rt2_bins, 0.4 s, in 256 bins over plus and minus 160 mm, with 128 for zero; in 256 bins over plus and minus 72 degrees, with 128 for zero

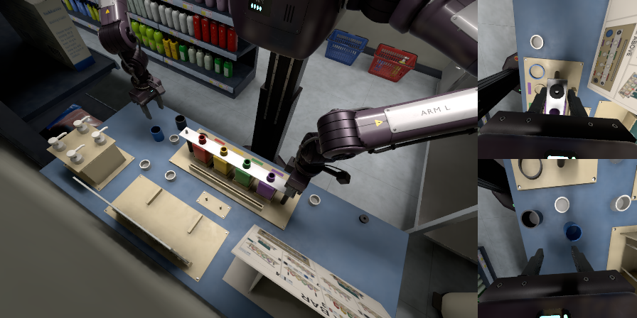R 318 -350 100, 0 0 -100, 100 0 0, 56. L 342 240 139, 0 -5 -100, 100 0 0, 41. Base. Camera 677 227 719, -48 -25 -84, -53 85 4

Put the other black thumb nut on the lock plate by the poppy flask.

0 128 128 128 128 128 128 126 128 128 163 128 128 128 160 128 128 128
